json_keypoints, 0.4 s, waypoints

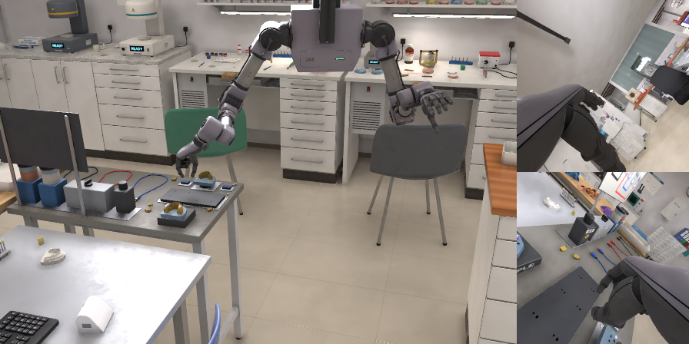R 343 -560 91, -3 -2 -100, -5 -100 2, 13, tips 15 27 124, 22 65 126, 5 43 74, -11 40 66, -27 38 59. L 561 335 377, 80 19 -57, -60 25 -76, 96, tips 15 12 123, 26 -105 124, 5 -106 125, -16 -106 122, -40 -102 103. Base. Camera 2283 -146 958, -91 -6 -40, -5 100 -3
{"right": {"points": [346.1, -557.5, 211.4, 343.7, -543.3, 91.2, 342.0, -575.8, 91.8], "thumb": [15.3, 26.8, 124.5], "index": [22.1, 65.3, 125.8], "middle": [5.0, 43.3, 73.8], "ring": [-11.3, 40.3, 65.7], "little": [-27.1, 37.7, 59.1]}, "left": {"points": [465.1, 312.9, 445.5, 526.1, 349.8, 332.9, 595.9, 321.1, 421.0], "thumb": [15.0, 12.0, 123.1], "index": [25.9, -105.5, 124.4], "middle": [5.0, -106.2, 125.3], "ring": [-16.1, -106.3, 121.7], "little": [-39.7, -102.0, 103.2]}, "base": [0.0, 0.0, 0.000]}

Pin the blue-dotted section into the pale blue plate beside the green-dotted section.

{"right": {"points": [343.3, -555.0, 209.2, 340.7, -540.4, 89.0, 339.0, -573.1, 89.5], "thumb": [14.8, 26.8, 124.8], "index": [22.3, 65.3, 126.0], "middle": [5.0, 43.7, 73.4], "ring": [-11.5, 39.9, 65.1], "little": [-27.3, 37.4, 59.0]}, "left": {"points": [463.0, 314.9, 445.1, 523.8, 352.0, 332.4, 593.7, 323.1, 420.3], "index": [25.9, -105.4, 124.4]}, "base": [-2.8, 2.4, 0.000]}
